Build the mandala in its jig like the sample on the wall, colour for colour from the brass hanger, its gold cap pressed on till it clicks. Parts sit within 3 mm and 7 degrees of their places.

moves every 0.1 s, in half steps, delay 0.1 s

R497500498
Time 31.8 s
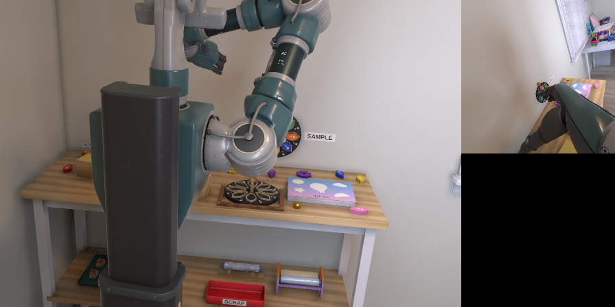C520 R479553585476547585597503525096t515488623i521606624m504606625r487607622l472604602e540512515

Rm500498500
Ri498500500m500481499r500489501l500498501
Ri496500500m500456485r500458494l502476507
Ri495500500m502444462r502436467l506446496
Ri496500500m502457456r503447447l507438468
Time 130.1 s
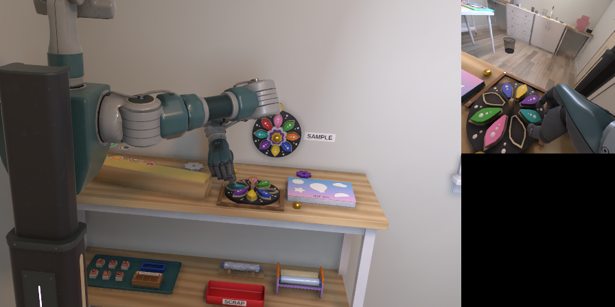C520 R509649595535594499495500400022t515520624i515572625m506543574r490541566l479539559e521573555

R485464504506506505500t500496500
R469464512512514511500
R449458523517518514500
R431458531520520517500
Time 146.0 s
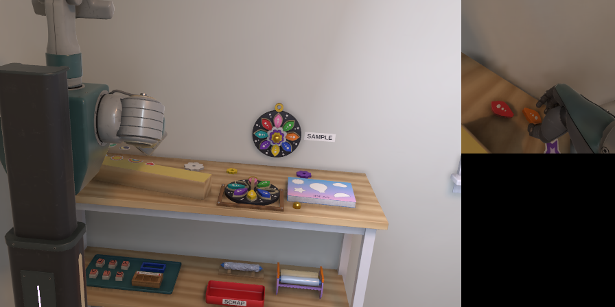C520 R365652641500600492400500508023t515520624i515573625m507543574r490540566l478539559e442612584

R501510498e502494504
R500512497e500496503
R500510497e499496502
R500508497e499496502
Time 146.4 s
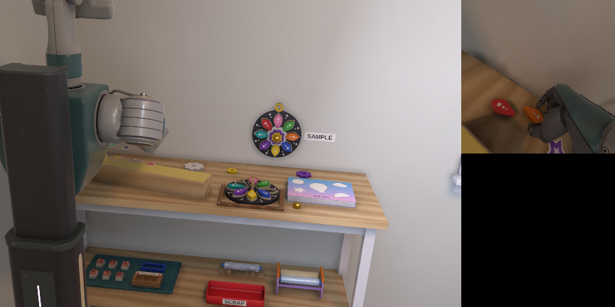C520 R365655641500600492400500508023t515520624i515573625m507543574r490540566l478539559e443611584

R500508497e499494504
R500508497e500494503
R500506497e500494503
R500500497e496500499
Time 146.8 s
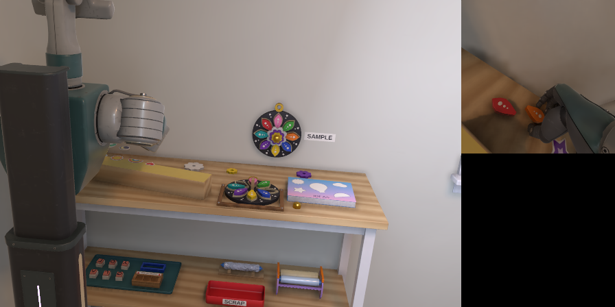C520 R365656641500600492400500508023t515520624i515573625m507543574r490540566l478539559e444610585

Re494504498
hold
hold
Rt500501500
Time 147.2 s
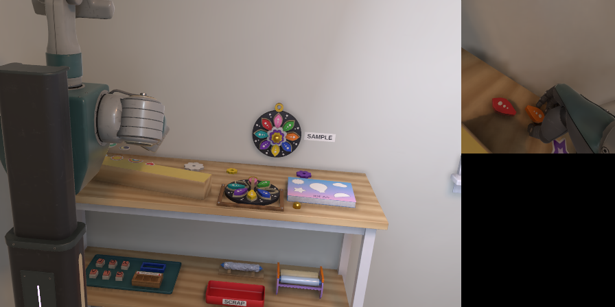C520 R365656641500600492400500508023t515520624i515573625m507543574r490540566l478539559e444610585

hold
R498498499
hold
Rt500504500i500496500
Rt500505500i500495500
hold
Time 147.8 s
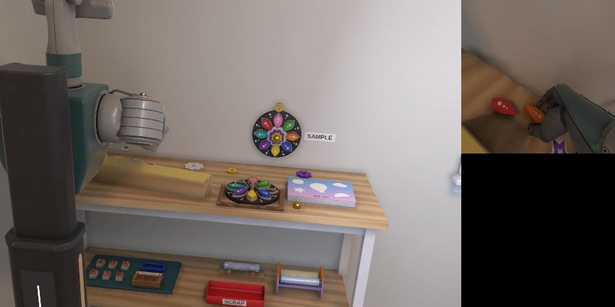C520 R365656641500600492400500508020t515522624i515572625m507543574r490540566l478539559e443610585

Rt500504500i500495500
R500498497t500504500i500495500
Ri500495500
R501498498t500504500i500495500
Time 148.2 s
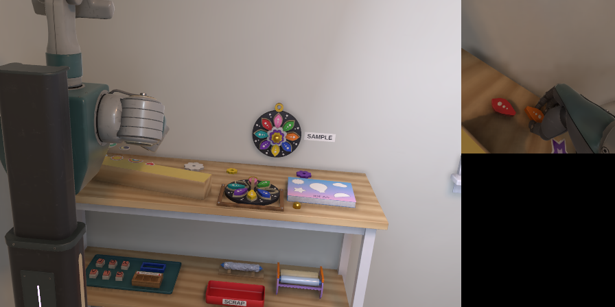C520 R365656641500600492400500508013t515527624i515566626m507543574r490540566l478539559e443610585

Rt500502499i500496499
Rt500506498i501494498m500500497r500500498l501500498
Rr500500497
Rt501509498i501493498m500500497l501500497
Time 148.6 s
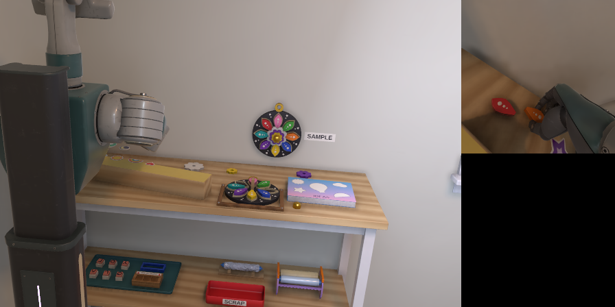C520 R365656642500600492400500508012t515527624i515564625m507544572r490540565l479539558e443610585

Rt501508499m500500497r500500497
Rm500500497r500500497l500500498
Ri501492499m500500497l500500498
Rm500500497r500501497l500501498
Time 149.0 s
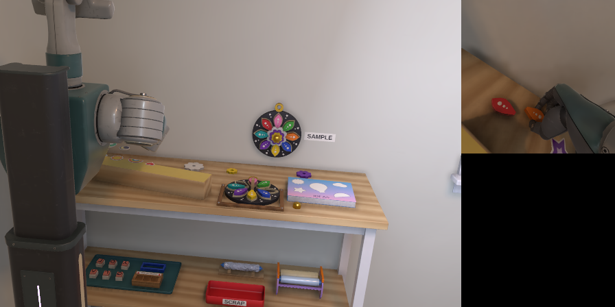C520 R365656642500600492400500508011t515528624i515565625m507544569r490540561l479539555e443610585

R500496497i501492498m500500497l500501498e502492504
R499486494e507486507
R499472492e510478510
R499454492m500501499r500501499l500501499e515464513
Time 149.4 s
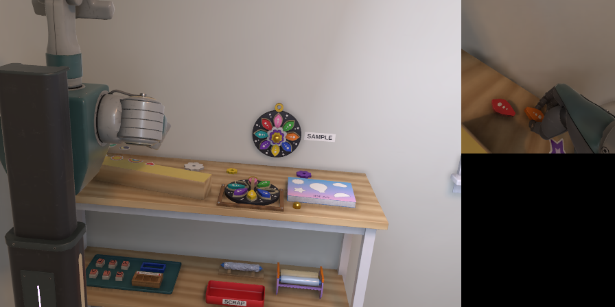C520 R365654641500600492400500508011t515528624i515564625m507544565r490541559l478540553e445608585

R499442494e514458515
R504434495e511466513
R515434496502500501500
R536438499505500504500
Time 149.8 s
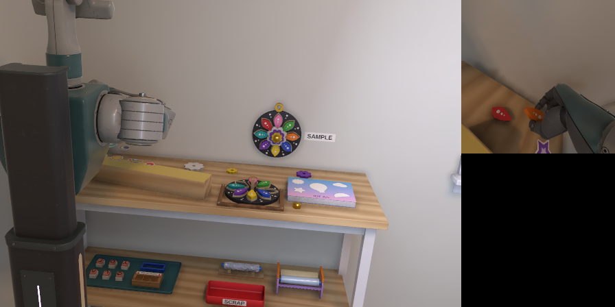C520 R366642640500600492400500508012t515528624i515564625m507545565r490542558l478541552e448601588

R554448500508500506500
R576462501510500507500
R590478498509500504500
R597492496508500503500
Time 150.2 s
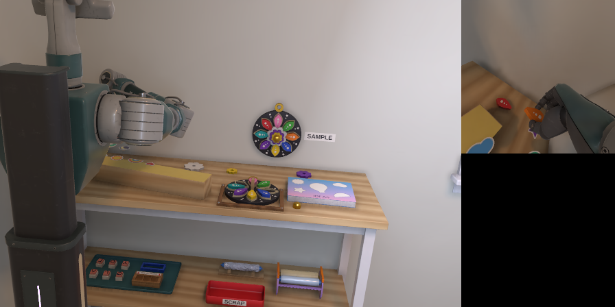C520 R379632641495600499400495508012t515528624i515564625m507545565r490542558l478541552e462599588

R593498493508498503500
R593500493508498503500
R593500491509500501500
R593502491507500500500
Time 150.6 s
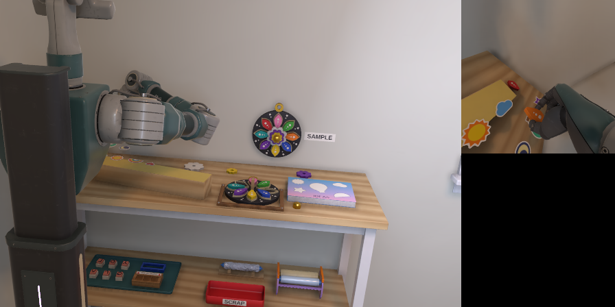C520 R400631641493600505401492508012t515528624i515564625m507545565r490542558l478541552e481602583

R593500488506502499500
R591500487506506499500
R592500485506510499500
R593498483503518500500
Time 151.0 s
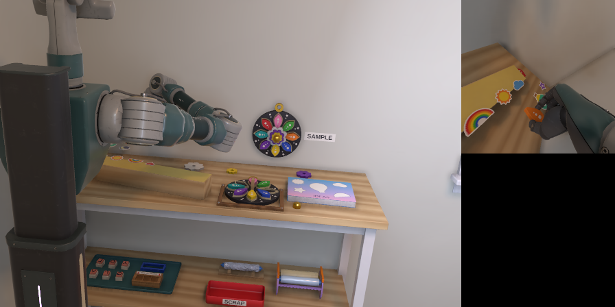C520 R421631638493599511401492510012t515528624i515564625m507545565r490542558l478541552e497603574

R593500481502526501500
R591500479502530504500
R591500477499534504500
R592498475498536506500
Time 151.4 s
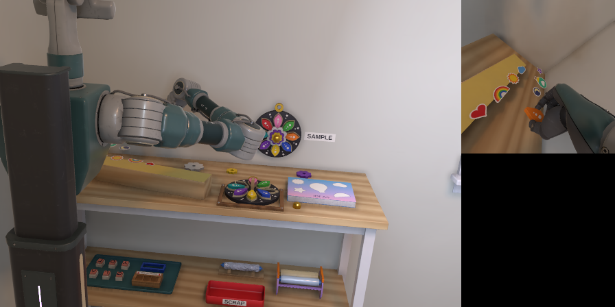C520 R441631635493599514405489529012t515528624i515564625m507545565r490542558l478541552e512603560

R591498472499534504500
R592500468498534503500
R592500468496534505500
R592500465495536504500
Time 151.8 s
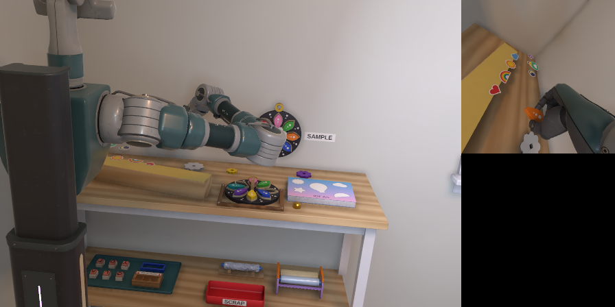C520 R462631629493599514417486553012t515528624i515564625m507545565r490542558l478541552e525600543

R593498463495536504500
R592498461494534505500
R591498459493534507500
R592500458494536505500
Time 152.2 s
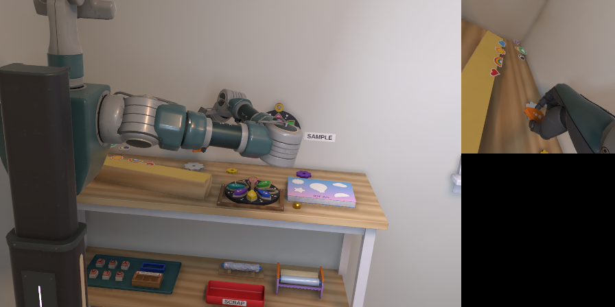C520 R483631621492599512434486574012t515528624i515564625m507545565r490542558l478541552e533593525

R593500456494536505500
R593498453493534507500
R591498452490534507500
R592500451490536507500
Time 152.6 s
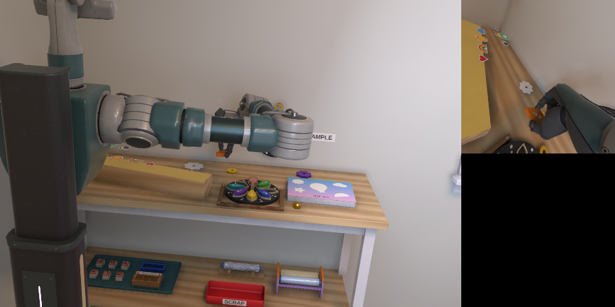C520 R503631611490599509457487589012t515528624i515564625m507545565r490542558l478541552e537583508

R593504449491536509500
R593512449491536509500
R589524451490534507500
R582538455490530507500
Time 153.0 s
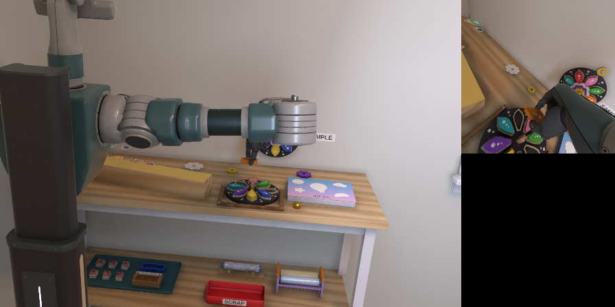C520 R524633600485599505483492598012t515528624i515564625m507545565r490542558l478541552e536571495

R566546464493526507500
R543546474493518507500
R523542485493510507500
R509532494495504504500
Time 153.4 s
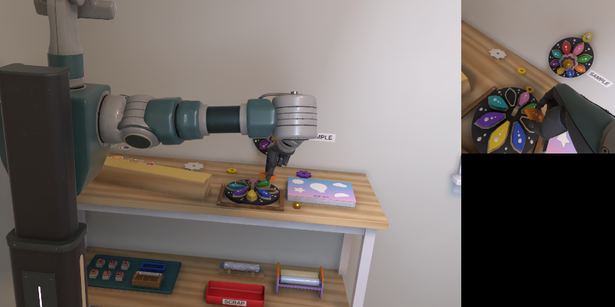C520 R537643594480598502500498600012t515528624i515564625m507545565r490542558l478541552e535567492

R500520497
R497508498
hold
hold
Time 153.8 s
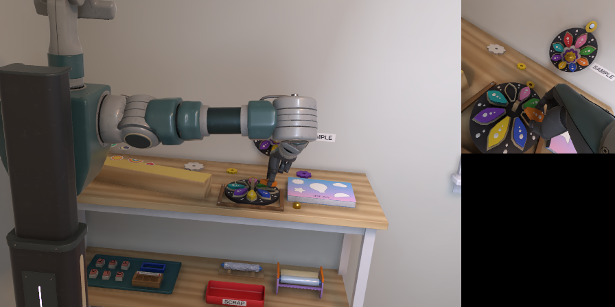C520 R538647593479598501501499600012t515528624i515564625m507545565r490542558l478541552e535569494

hold
R497498500
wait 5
R496496499
hold
hold
hold
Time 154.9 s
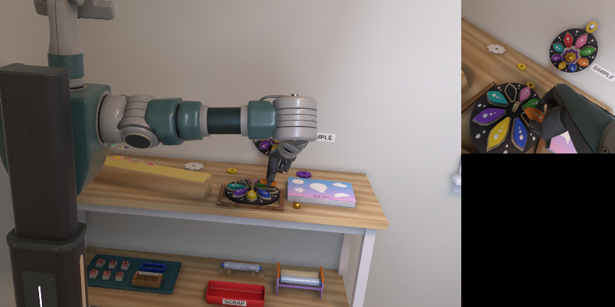C520 R537647593479598501501499600012t515528624i515564625m507545565r490542558l478541552e535569494

hold
R497504498502498501500
R498508496
R498510496500498503500
R497510498
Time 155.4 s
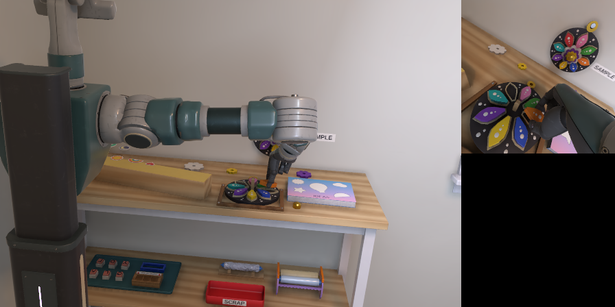C520 R537648593478598501500499600012t515528624i515564625m507545565r490542558l478541552e535569494

R496510499
R497508498
R497508498
R498506499
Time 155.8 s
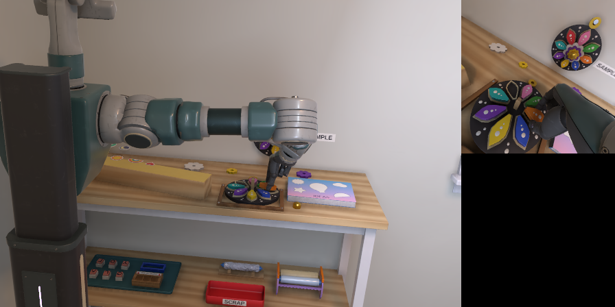C520 R537651593477597501499499600012t515528624i515564625m507545565r490542558l478541552e536570495

R501502498
R501500498501500496500
R498500499500500490500
R494502498499500484500
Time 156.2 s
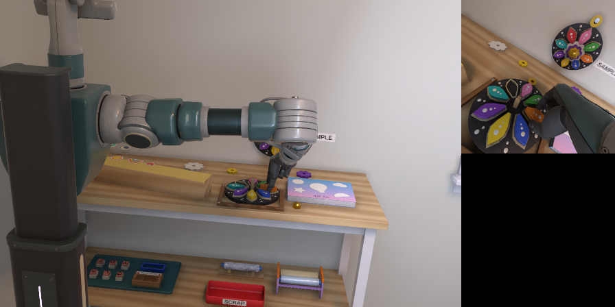C520 R538652593479598501499499600012t515528624i515564625m507545565r490542558l478541552e536571495

R491502499498500482500i501494499r500501499
R493502500499500487500t500503499i500497499
Rt500499500i500501500r500499500
R497500500501500498500t500498500r500499501
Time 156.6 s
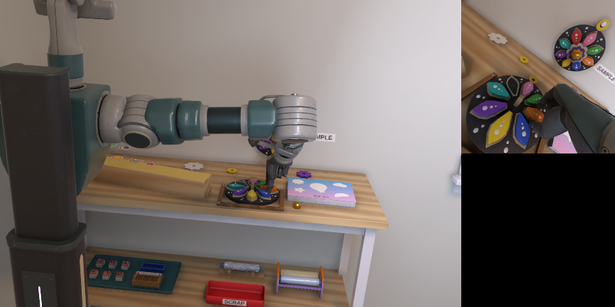C520 R537652593489599500499500600012t515528624i515565626m507545565r490542557l478541552e536569495

Rt500498500i500502500
Rt500498500i500502500
Rt500497500i500504500
Rt500496500i500504500
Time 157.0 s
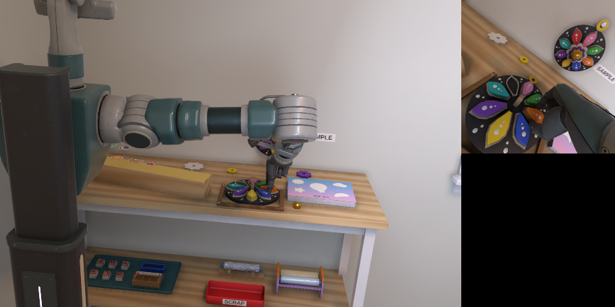C520 R538653593489599501499499600015t515526624i515566625m507545565r490541558l478541552e536569495

Ri500505500
Rt501495500
Ri500506501
hold
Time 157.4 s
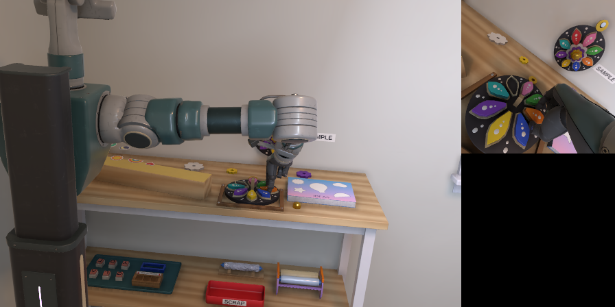C520 R538652593489599501499499600016t515524624i515567625m507545565r490541558l478541552e536569495

Rt501495501i500506501
Ri499505501
Ri499506501
hold
R500498497t500495501
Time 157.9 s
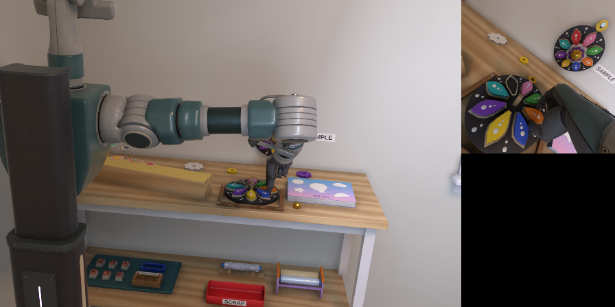C520 R538652593489599501499499600018t515524624i515569625m507545565r490541558l478541552e536569495

R504496498t500493501i499507500m500500501l500500501
R508488499i500506500m500499505r500499504
R507478500t500499500m499500506l501497503
R504468498t500503500i500499500m499500506r500500504l501498504
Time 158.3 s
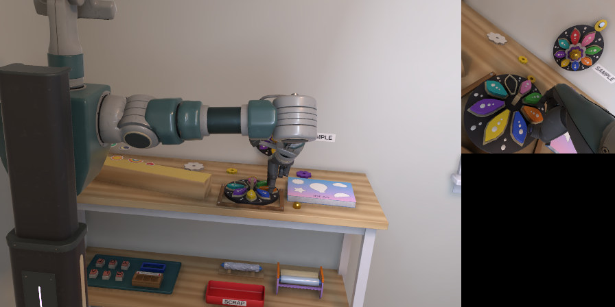C520 R539651593489599501499499600026t515518625i514575626m507544566r490541559l478541553e535569495

R500464497t500503500i500498500m499500505r500501503l500499503e498498489
R493462500502496497500r500500502l500500502
R484466501507492493500m500500502r500500502l500500502
R468460504509484491500i500499500m500500501r500500502
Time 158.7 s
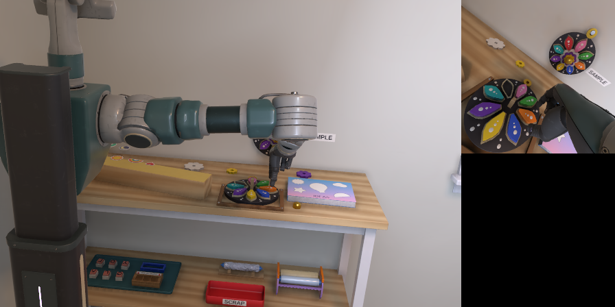C520 R539644593490599501498498600024t515520625i515575626m506544573r490541564l478539557e535567492

R447446506509474491500r500500502l500500502
R423446511509468491500m500500501
R406454514509468491500
R398472515507468493500l501500501
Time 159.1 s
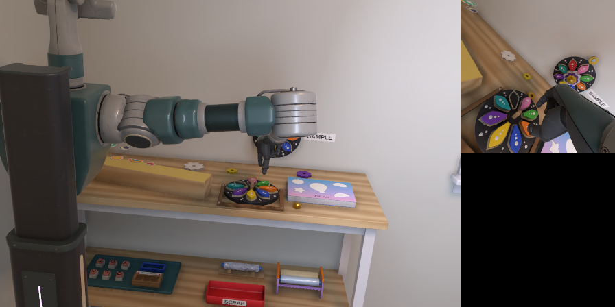C520 R529634594496600507481493598023t515520625i515574626m506543574r490541566l478539559e534565490

R397490517506466495500
R397498517506466495500
R397500517508468496500
R395500516507468497500
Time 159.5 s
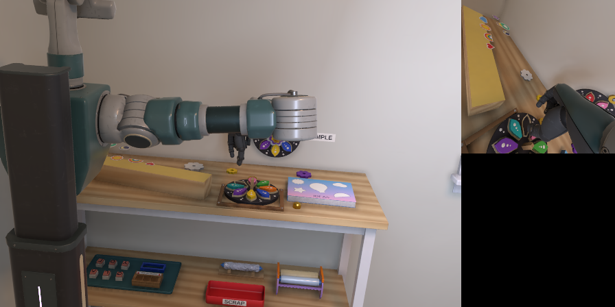C520 R508631598499599511457489590023t515520625i515574626m506543574r490541566l479539560e535568494

R395500516504466498500
R397498517504466498500
R397498517504466498500
R397500517503468500500
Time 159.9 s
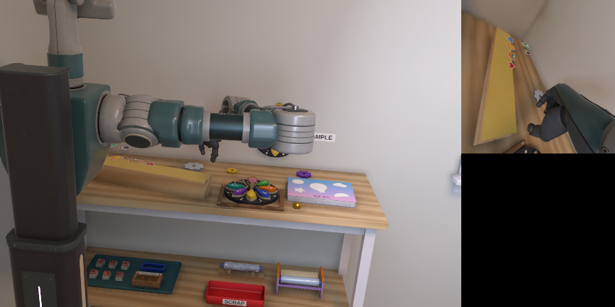C520 R485631602498599515436488576023t515520625i515574626m506543574r490541566l479539560e537579504

R397500517502468501500e488558578
R397498517502468501500e480558582
R398498518500466500500e473556589
R398500518497466500500
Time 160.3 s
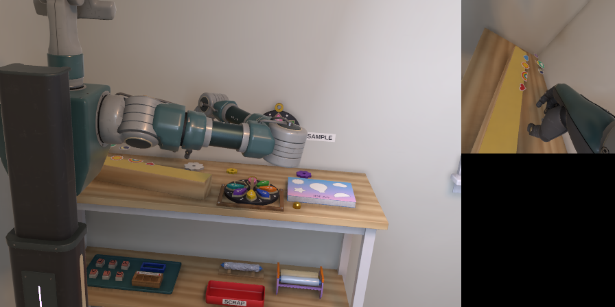C520 R463631606495599515419487558023t515520625i515574626m506543574r490541566l479539560e534593521

R398498518497468500500
R397498517496468499500
R398500518494468498500
R398500518494468498500
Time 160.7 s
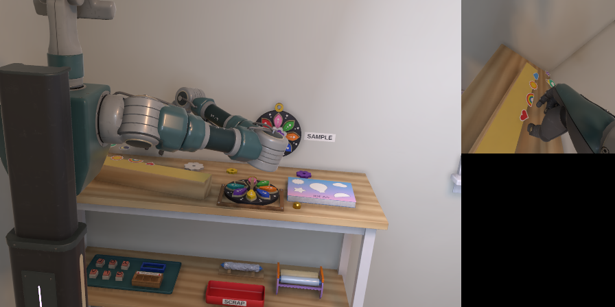C520 R441631610492599511407488536023t515520625i515574626m506543574r490541566l479539560e524604543

R398500518494470498500
R398498518493476500500
R397498520490484500500
R396500518490492500500
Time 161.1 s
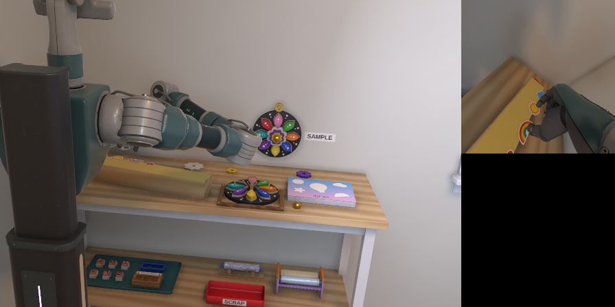C520 R419631614491600503402491515023t515520625i515574626m506543574r490541566l479539560e508608563

R396500518490498500500
R398498518490500497500
R398500518490500497500
R397502520490502497500
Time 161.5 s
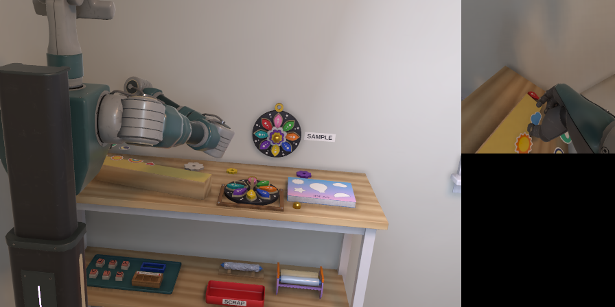C520 R397631618493600494401493512023t515520625i515574626m506543574r490541566l479539560e489608577

R398508518489502495500
R409518516489500495500
R425534512489500495500
R450546508
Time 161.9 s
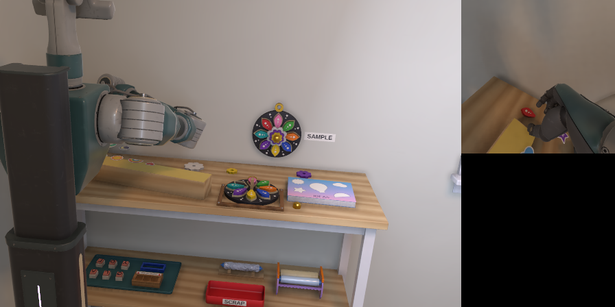C520 R376634622496599485401498513023t515520625i515574626m506543574r490541566l479539560e468606585

R470554503
R488556499
R497554498
R498542499
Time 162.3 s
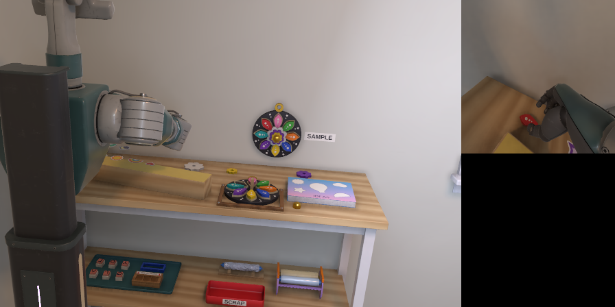C520 R368645623498598482401500513023t515520625i515574626m506543574r490541566l479539560e460609585

R498530499
R500514497
R500504497
hold
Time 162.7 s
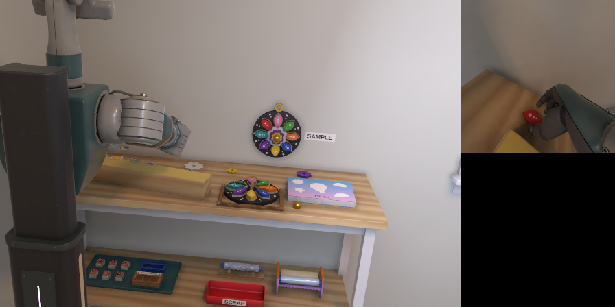C520 R368652623497598483401500513023t515520625i515574626m506543574r490541566l479539560e460612584

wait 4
R500500497
hold
hold
R501500498
R501502498500500497500
R500504497
R500506497
